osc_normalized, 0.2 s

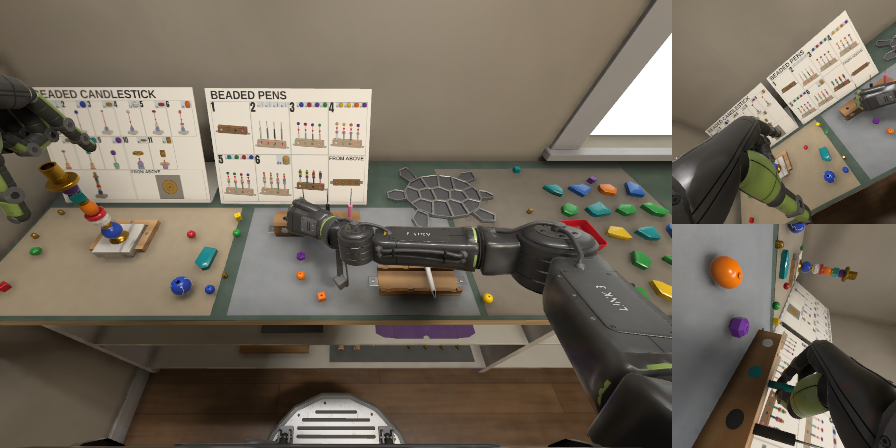R 551 76 66, 88 4 -48, 1 100 9, 0, tips 12 39 123, 16 56 125, 7 45 62, -10 43 55, -22 42 51. L 338 319 368, 0 0 -100, -100 0 0, 72, tips 15 12 123, 16 -105 124, 6 -44 75, -10 -40 67, -21 -39 60. Base. Head 0 50. Camera 97 1 566, 64 0 -77, 0 -100 0

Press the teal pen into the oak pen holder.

[0.000, 0.000, 0.000, 0.000, 0.000, 0.000, 0.99, -0.022, -0.054, 0.027, -0.015, 0.054, 0.033, 0.000, 0.000, 0.000, 0.000, 0.000, 0.000, 0.000, 0.000, 0.000, 0.000, 0.000, 0.000, 0.000, 0.000, 0.000, -0.50, 0.000, 0.000, 0.000, 0.000, 0.000, 0.000, 0.000, 0.000, 0.000, 0.000, 0.000, 0.000, 0.000, 0.000, 0.000, 0.000, 0.000, 0.000, 0.000, 0.000]
